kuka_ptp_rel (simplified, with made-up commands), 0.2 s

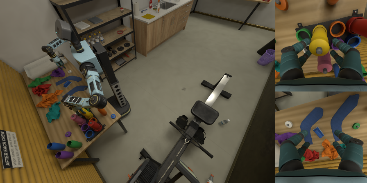R joints 69 95 -65 135 94 -92 -49, 328 -336 1102, 0 0 -100, 0 100 0, 66, tips 19 -41 131, 19 41 131, -19 41 131, -19 -42 131. L joints 41 87 -61 135 74 -78 -40, 321 301 990, 0 1 -100, 0 100 1, 53, tips 19 35 131, 19 -35 131, -19 -35 131, -19 34 131. Torso joints 814. Base. Camera 32 942 1869, -27 -49 -83, -84 54 -5

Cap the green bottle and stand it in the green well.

R: PTP_REL {A1 0.00, A2 0.06, A3 -0.01, A4 0.02, A5 0.01, A6 0.03, A7 -0.03}
L: PTP_REL {A1 1.82, A2 0.35, A3 1.88, A4 1.26, A5 2.78, A6 -2.55, A7 0.39}
L: GRIP(65.2)
L: SET_thumb({thumb_x 0.0, thumb_y 3.1, thumb_z 0.0})
L: SET_index({index_x 0.0, index_y -3.3, index_z 0.0})
L: SET_middle({middle_x 0.0, middle_y -3.5, middle_z 0.0})
L: SET_ring({ring_x 0.0, ring_y 3.4, ring_z 0.0})
